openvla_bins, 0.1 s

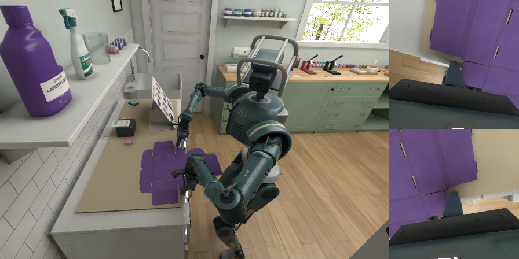R -111 98 1285, -30 82 49, -14 -54 83, 0. L -55 310 984, -30 81 50, -15 -56 82, 0. Base. Camera 1671, 4 -83 -55

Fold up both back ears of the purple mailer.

129 130 126 128 128 128 0 128 126 130 128 128 128 0 128 128 128
